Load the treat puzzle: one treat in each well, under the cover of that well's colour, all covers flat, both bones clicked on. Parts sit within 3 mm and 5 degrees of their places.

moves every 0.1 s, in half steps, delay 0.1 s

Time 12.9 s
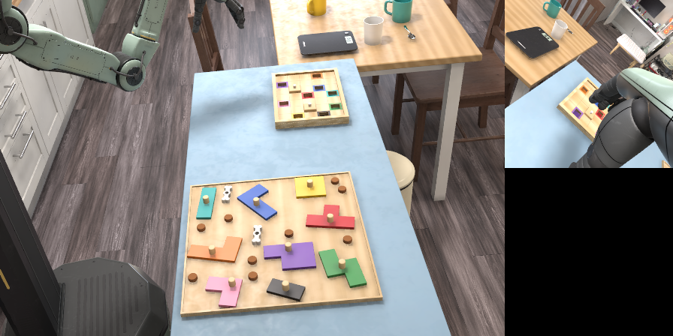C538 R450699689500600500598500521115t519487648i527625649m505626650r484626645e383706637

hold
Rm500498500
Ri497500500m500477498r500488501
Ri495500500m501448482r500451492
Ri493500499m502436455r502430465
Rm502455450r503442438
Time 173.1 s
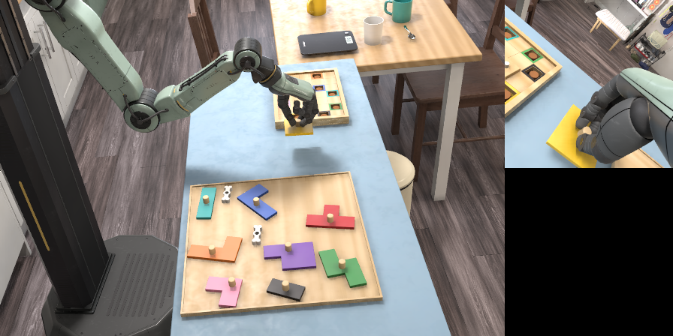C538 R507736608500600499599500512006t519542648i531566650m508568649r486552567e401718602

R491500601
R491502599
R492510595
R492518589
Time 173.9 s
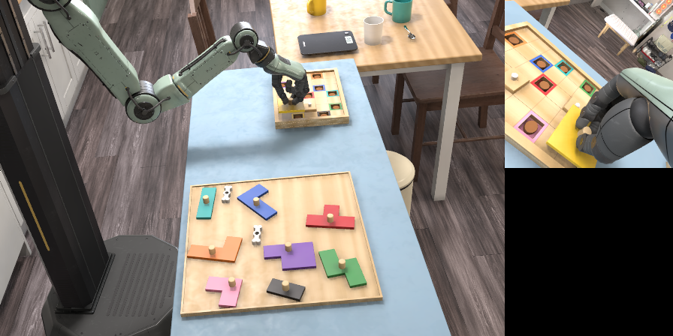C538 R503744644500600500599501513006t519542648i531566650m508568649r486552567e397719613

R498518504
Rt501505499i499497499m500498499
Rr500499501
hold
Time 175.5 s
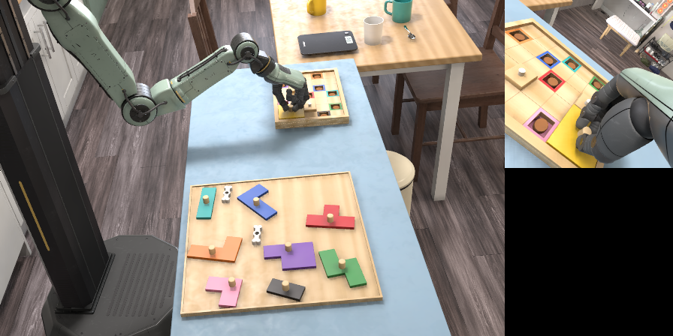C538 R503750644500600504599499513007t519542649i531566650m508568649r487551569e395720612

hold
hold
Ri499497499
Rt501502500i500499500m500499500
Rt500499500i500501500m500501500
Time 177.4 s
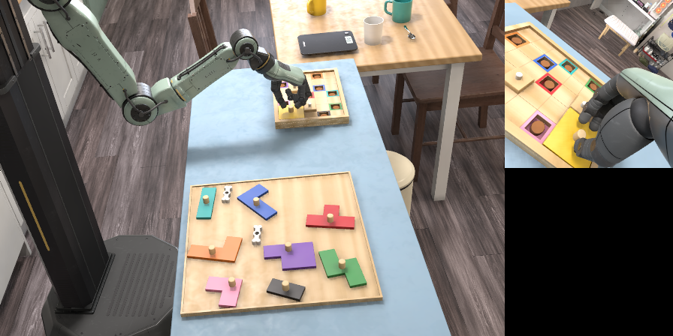C538 R503744642500600504599499511022t520536649i530577650m508577650r487549579e396720612

R513462419500512500500
R514478406498514500500
R513492400498516502500
R515496396498518502500
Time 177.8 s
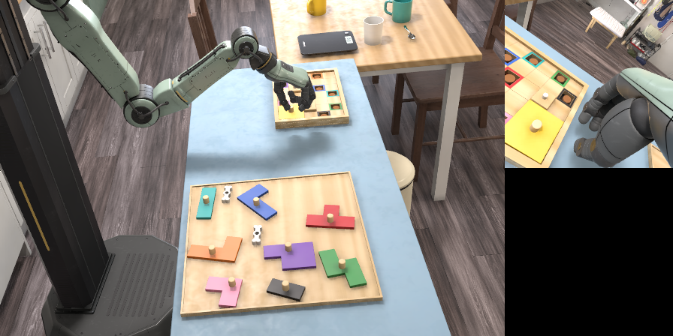C538 R506738622500600504600500500022t520536649i530577650m508577650r487549579e399719607

R517498394498518500500
R517500394498518500500
R515500394498518500500
R515500396498518500500
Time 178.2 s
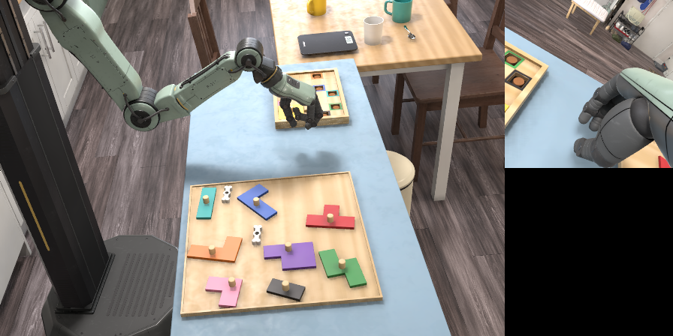C538 R510738598500600504599500486022t520536649i530577650m508577650r487549579e402718600

R515500396496518500500
R515500394496518500500
R515500394498518500500
R515500394498518498500
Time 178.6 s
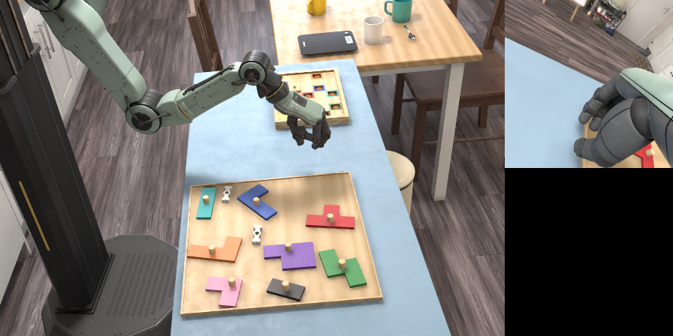C538 R514739575500600503596501473022t520536649i530577650m508577650r487549579e406715593

R517498394496516498500
R517500396498516500500
R515500396498518500500
R515500396496518500500
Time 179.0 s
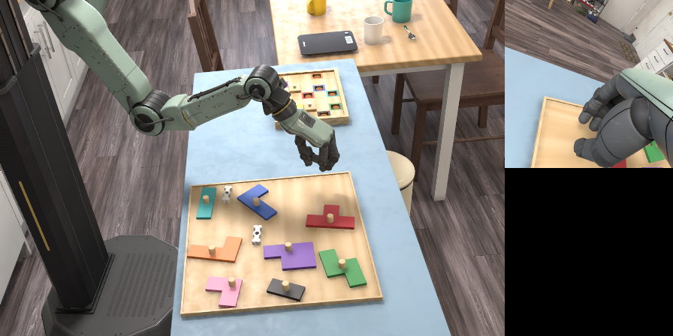C538 R518739551500600502592501461022t520536649i530577650m508577650r487549579e412711585

R515504400498518500500
R516510406498516498500
R513522417498514498500
R510532429498512500500
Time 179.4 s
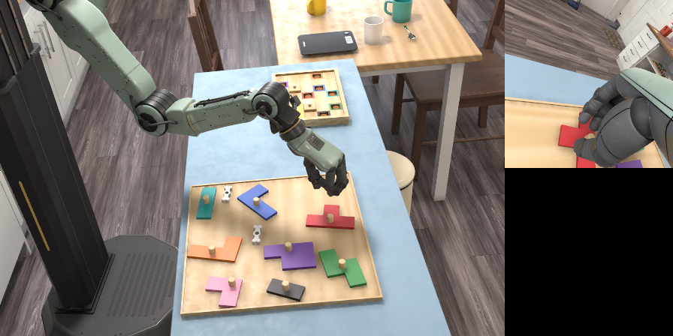C538 R521741530500600501586501450022t520536649i530577650m508577650r487549580e417705576

R508536451498508500500
R504534478498504498500
R501522494
hold
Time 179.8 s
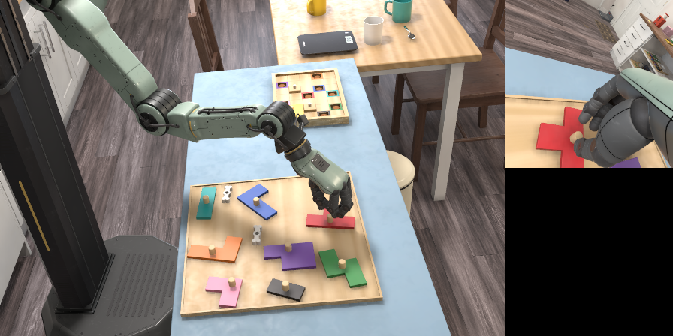C538 R522748522500600501584501446022t520536649i530577650m508577650r487549580e419703573

R500502502
hold
hold
R500508502
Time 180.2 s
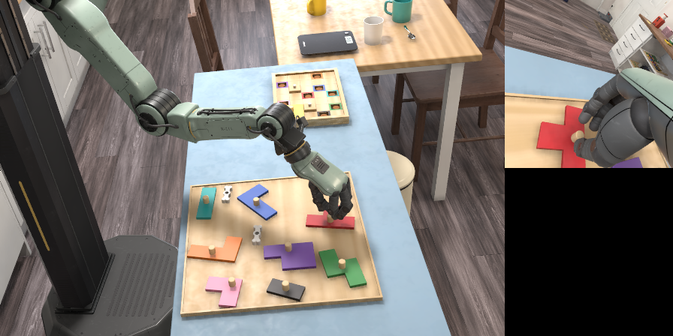C538 R522748522500600500584500446022t520536649i530577650m508577650r487549580e418703574

R500520502498502500500
R500526500
R500522500
R500514500
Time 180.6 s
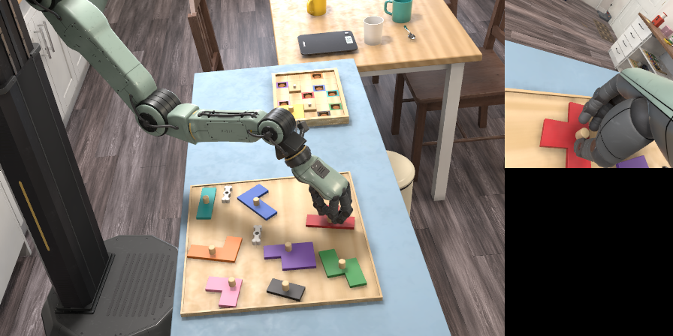C538 R522753523500600500584500446022t520536649i530577650m508577650r487549580e418704574

R500504500500500500500
hold
hold
Rt500501500i500498500m500499500
Rt500505500i500494500m500496500
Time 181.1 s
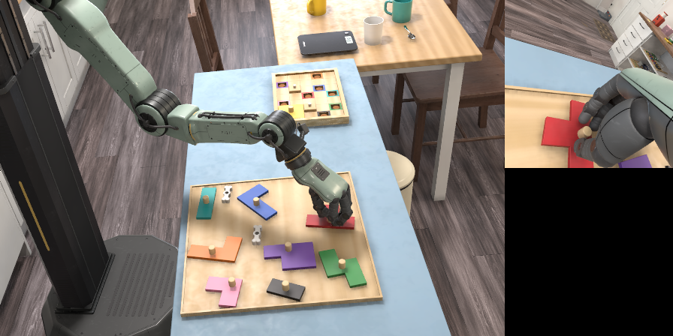C538 R522754523500600500584500446022t520536649i530577650m508576650r487549580e418704574

Ri500494500m500496500
Rt500505500i500493499m500495500
Rt500505500i500493499m500495500
Rt500505500i500494500m500495500
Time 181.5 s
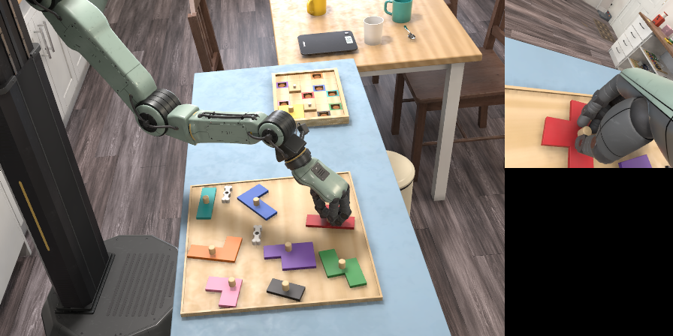C538 R522754523500600500584500446009t520541649i531569650m508571650r487549580e418704574

Rt499500500i500501500m500495500
Rt500504498i500499499m500499499
Rt501508497i499497498m500498498r500500497
Rr500500496
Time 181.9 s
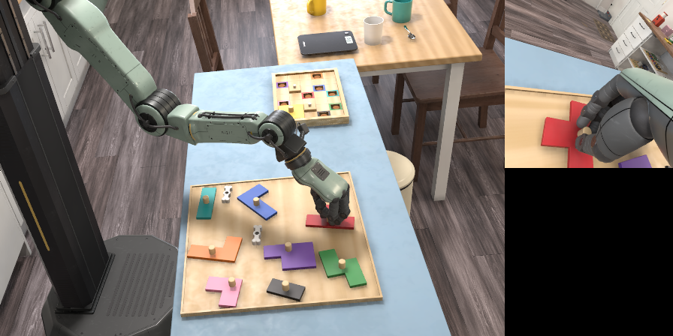C538 R522754523500600500584500446007t520543648i531568650m508570650r487549578e418704574

hold
R500486500t500506498r500500497
R500466502r500500497
R501446512500496500500
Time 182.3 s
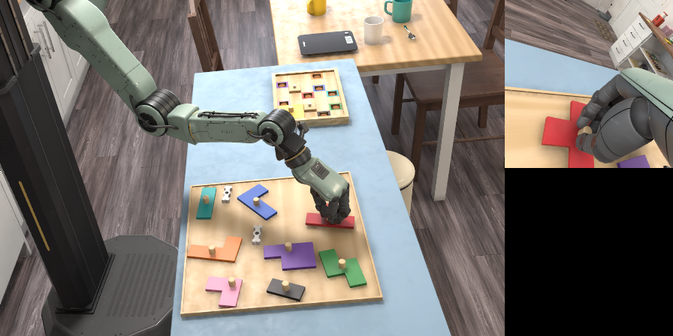C538 R522750523500600499584500445007t520543648i531568650m508570650r487549574e418704574

R500432528500490500500r500501497
R499438552500482502500t501507499m500497499r500501497
R499456576500474502500t501508498i499496499r500501497
R498474593500468502500m499496499r500501497
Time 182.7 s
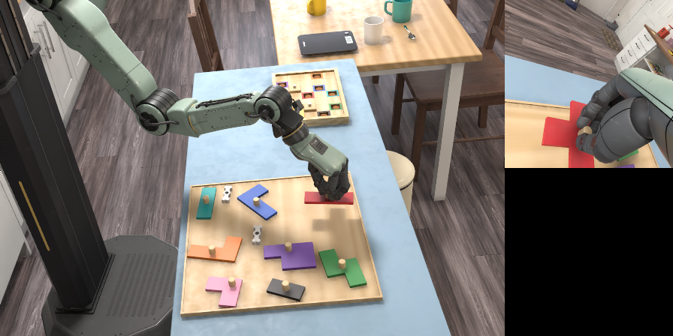C538 R522737536500600499592499460007t520543649i531568650m508570650r487550570e418705577

R499488600502466502500m499496498
R499496602502464500500r499501498
R497500605502464500500r499501499
R497500605502464502500
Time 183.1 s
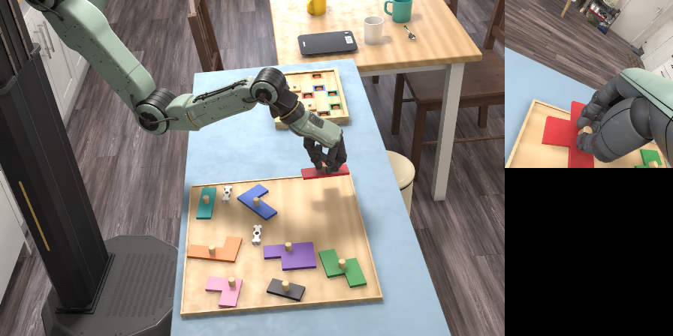C538 R521736559501600499599499485006t520543648i530568650m508569649r486551568e415709584

R497502607502464502500
R499500606502464500500
R497502605502462502500
R497502605502464502500
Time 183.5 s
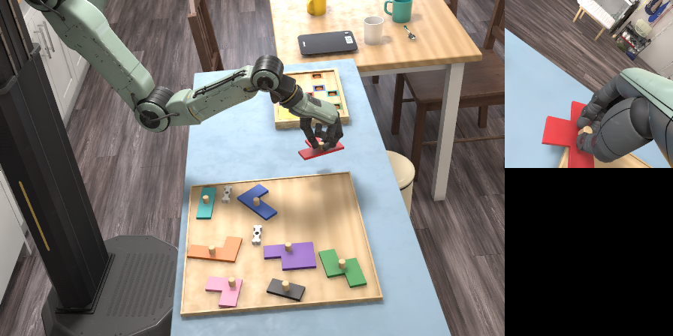C538 R520736579500600499599500510006t520543648i530568650m508569649r486551568e414711590

R497500605502464500500
R497500605502464500500
R499500602502464500500
R499500602502464500500
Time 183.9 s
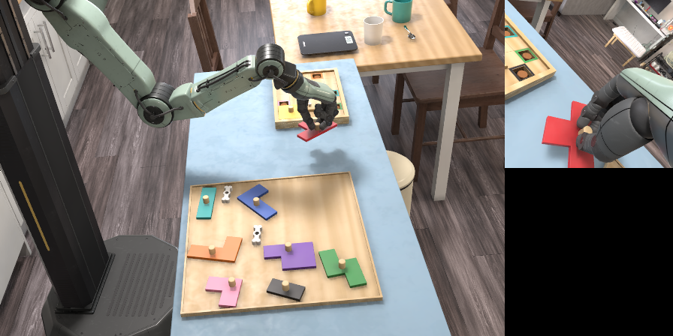C538 R520736602501600499593500537006t520543648i530568650m508569649r486551568e414711597

R497500603502464502500
R497500603502464502500
R499500602502466500500
R499500604502466500500
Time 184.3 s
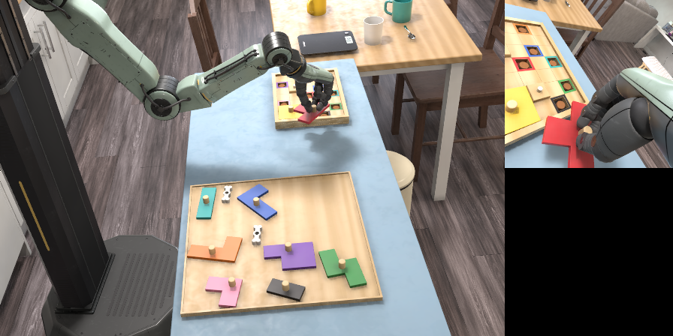C538 R519736626500600500579500561006t520543648i530568650m508569649r486551568e418709603

R497498603500464500500
R497500601500464500500
R499502600502466500500
R498508597502468500500
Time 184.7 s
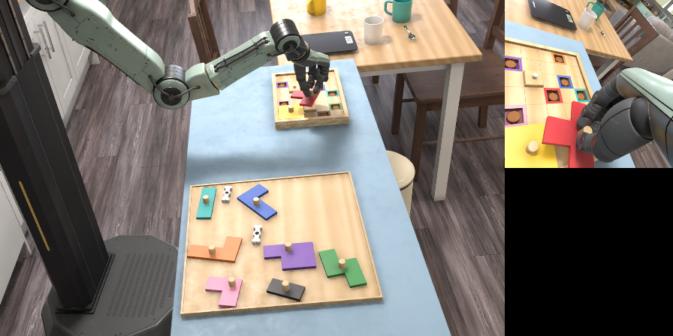C538 R518736649500600499560501580006t520543648i530568650m508569649r486551568e423705611

R498514591502470500500
R497526579502472500500
R498536566502478500500
R500540542502486500500
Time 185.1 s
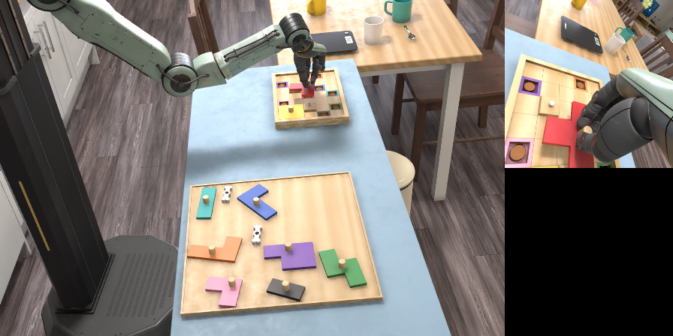C538 R517743668499600499540501592006t520543648i530568650m508569649r486551568e428700618

R500536518
R500522504502498498500
Rt500506498m500497499
Rt500505499m500498499
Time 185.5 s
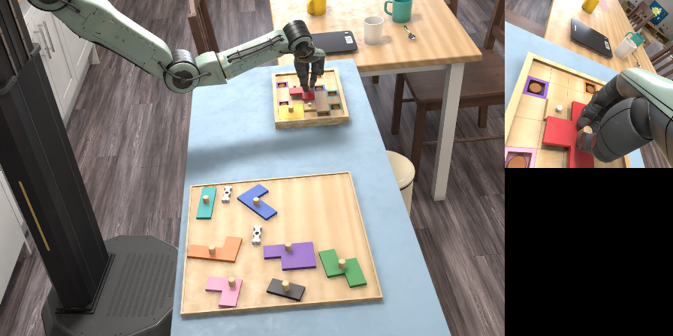C538 R518747669500600500538500592006t520543648i530568650m508569649r486551568e428700619

Rr500500501
R500500500
R500500500502498502500i500497499
hold
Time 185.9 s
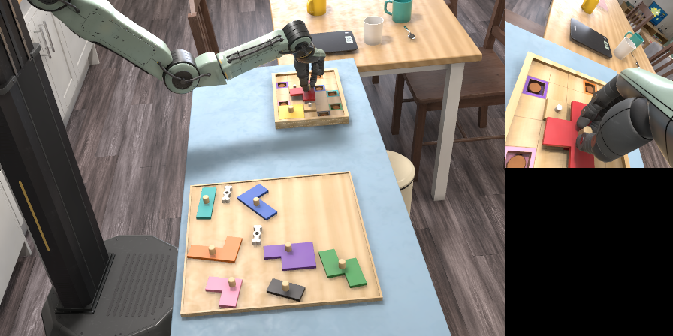C538 R517747669500600501538499593007t519543649i531567650m508570649r486551569e428700619

R502500498504496502500
R502500498504494502500
R502500498504496502500
R502502500504496502500
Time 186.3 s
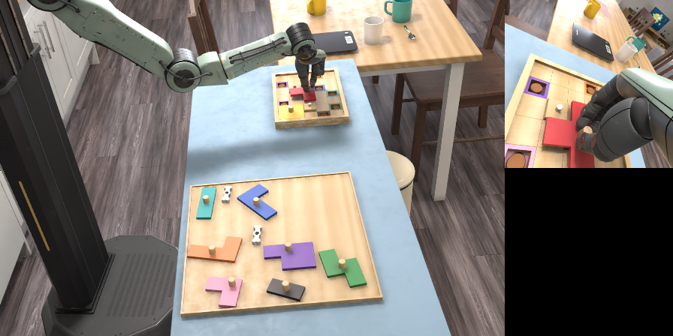C538 R518747669498600504535497594007t519543649i531567650m508570649r486551569e429699618

R500506500502498502500
R500510500
R500512500
R498510498
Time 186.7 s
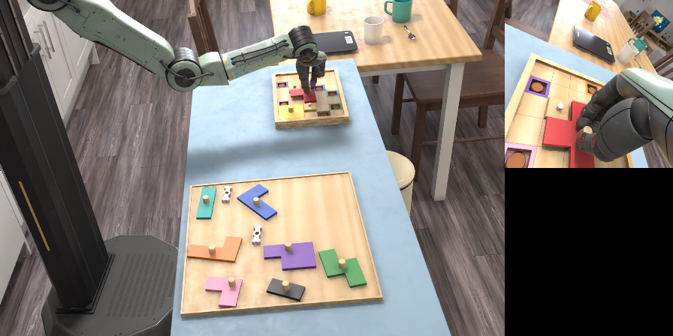C538 R518749669497600504534497594007t519543649i531567650m508570649r486551569e430698618

R496510498500502500500
R498508498500504500500
hold
hold
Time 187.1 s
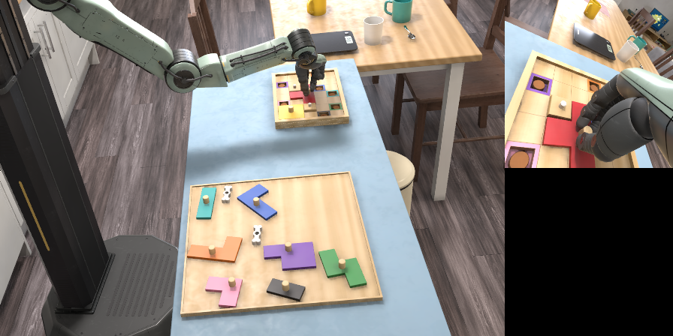C538 R517751669498600505536497593007t519543649i531567650m508570649r486551569e429699618

R500502500500502500500
R498500500500504500500
R498500500500504500500
Ri499497499
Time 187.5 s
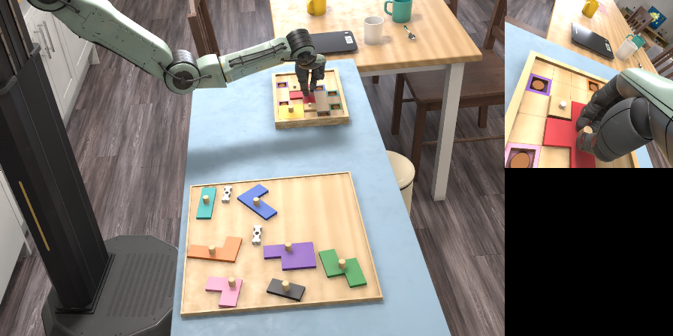C538 R517751669498600505538497593006t519543649i531567650m508570649r486551569e428700618

hold
Rt501505498
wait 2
Rt501504499
Rt500501500i500499500m500499500
Rt500500501i500501500m500501500
Rt500499500
Ri500501500m500501500
Rt500499499i500502500m500501500
Rt500497500i500504500m500504500
Rt500495500i500508500m500506500r500499503
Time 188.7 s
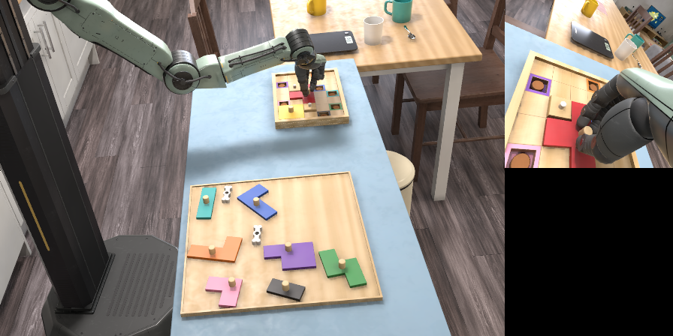C538 R517751669498600505538497593011t519541648i531569650m508572650r486551569e428700618

R500500500r500499506
Rt501497500i500504500m500502500r500499506
R500498500t501498500r501499506
R500482498r501498505
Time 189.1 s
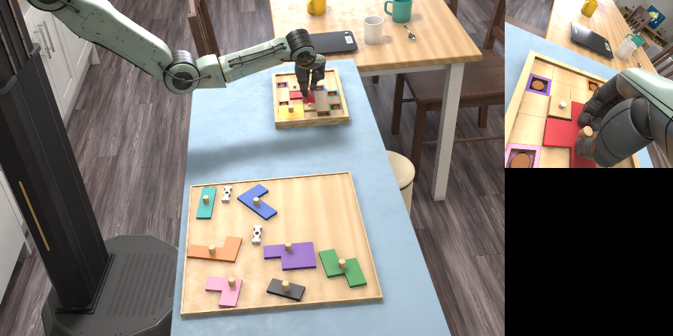C538 R517751669498600505538497593022t520536648i531577650m508577650r486550576e428700618

R497464494
R489452471500506500500r500499502
R481452441500514500500r500500501
R473466420498518500500
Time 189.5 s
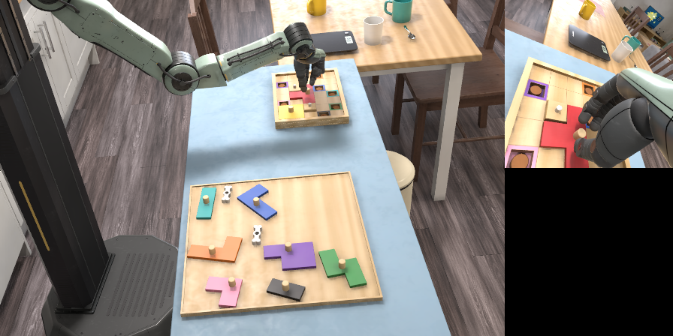C538 R516742664498600505541496591022t520536648i531577650m508577650r487548579e425703615

R470482408498520500500
R468494404498520502500
R465498401498520502500
R465500399498522502500
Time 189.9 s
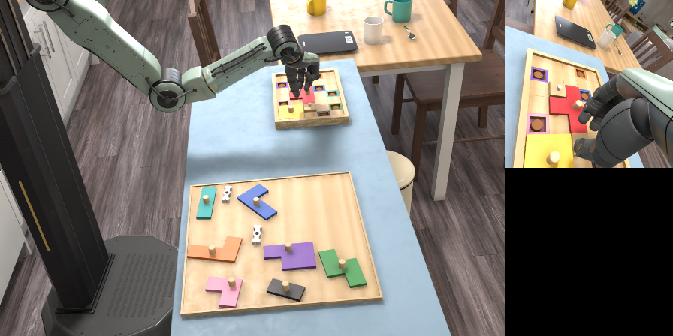C538 R509738644499600504555497584022t520536648i531577650m508577650r487548579e415711606

R465502399498522502500
R465502401498522502500
R467502398498522502500
R467502398498522502500
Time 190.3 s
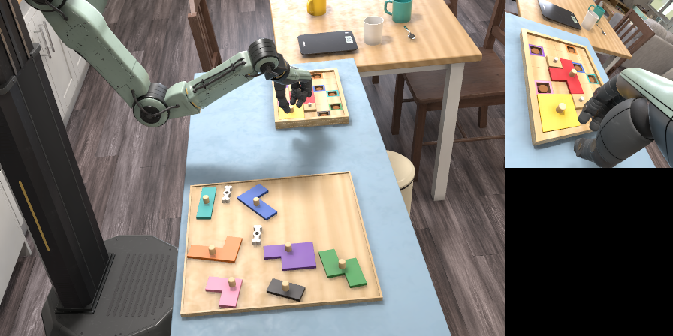C538 R501738619500600504570497572022t520536648i531577650m508577650r487548579e405716599

R467502398498522500500
R465502399496522500500
R465502399496522502500
R467502398498522502500
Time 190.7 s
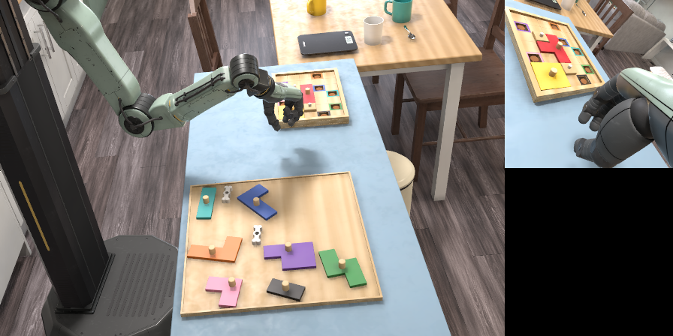C538 R495738599501600503580498560022t520536648i531577650m508577650r487548579e397719593

R467502398498522502500
R467502398496522502500
R467502398496522502500
R465502399498522500500
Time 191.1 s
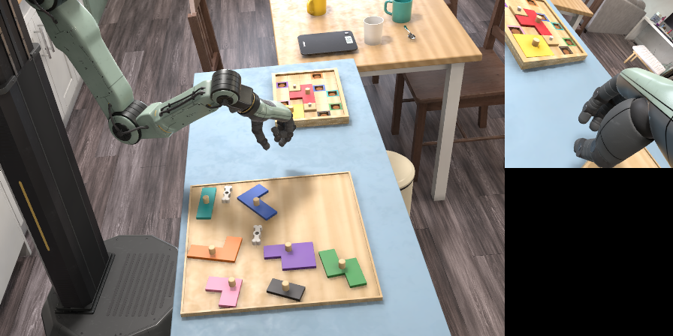C538 R487738576500600502589499546022t520536648i531577650m508577650r487548579e392720588

R465504401498522500500
R468508404498520502500
R472514410498520502500
R475524420496518502500
